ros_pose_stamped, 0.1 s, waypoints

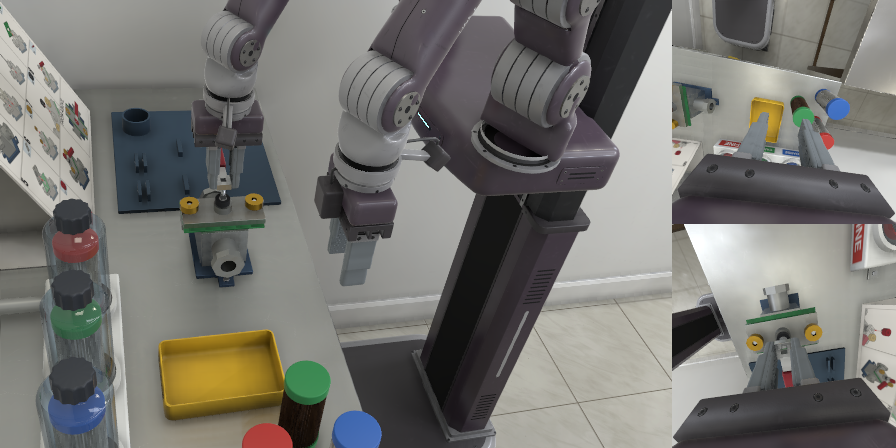R 454 71 1005, 1 0 -100, 100 1 1, 21. L 357 367 1112, -1 0 -100, -2 100 0, 43. Base. Camera 607 945 1698, -28 -71 -65, -96 25 14
right_pose: {position: {x: 0.4536, y: 0.0706, z: 1.0052}, orientation: {x: 0.705, y: 0.710, z: 0.004, w: 0.002}}
right_gripper: {position: 0.0215}
left_pose: {position: {x: 0.3570, y: 0.3672, z: 1.1117}, orientation: {x: 0.008, y: -1.000, z: -0.002, w: 0.003}}
left_gripper: {position: 0.0430}
base: {forward: 0.0000, left: 0.0000, turn_left: 0.000}

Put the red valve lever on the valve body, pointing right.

right_pose: {position: {x: 0.4523, y: 0.0707, z: 1.0064}, orientation: {x: 0.701, y: 0.713, z: 0.003, w: -0.001}}
right_gripper: {position: 0.0000}
left_pose: {position: {x: 0.3569, y: 0.3666, z: 1.1119}, orientation: {x: 0.004, y: -1.000, z: 0.001, w: -0.003}}
base: {forward: 0.0004, left: 0.0004, turn_left: 0.001}
